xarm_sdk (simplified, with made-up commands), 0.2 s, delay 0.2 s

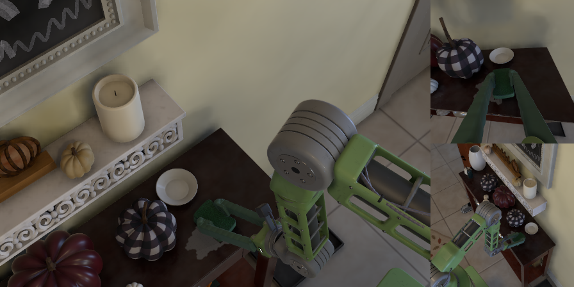R 682 64 786, 81 3 -59, 4 -100 0, 43. Camera 275 494 2125, 35 -38 -86, -74 -67 -1
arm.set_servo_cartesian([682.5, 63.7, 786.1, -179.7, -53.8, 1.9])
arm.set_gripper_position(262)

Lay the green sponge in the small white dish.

arm.set_servo_cartesian([702.0, 57.8, 829.0, -180.1, -53.7, 2.1])
arm.set_gripper_position(251)
